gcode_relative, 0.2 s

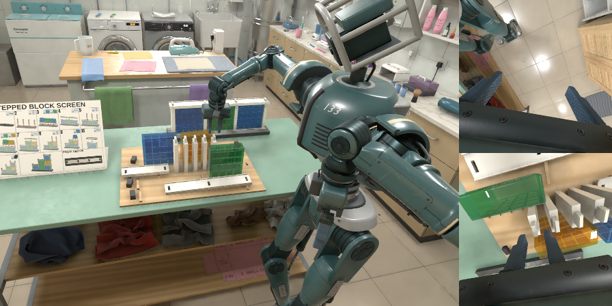R 314 -444 202, 0 -14 -99, 100 1 0, 30. L 238 303 373, 0 -1 -100, 57 82 -1, 110. Base. Camera 588 738 855, -24 -81 -53, -97 24 7

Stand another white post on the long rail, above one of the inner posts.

T1 G91 G1 X0.0 Y0.0 Z0.0 A-0.1 B0.0 C0.2 S29.7
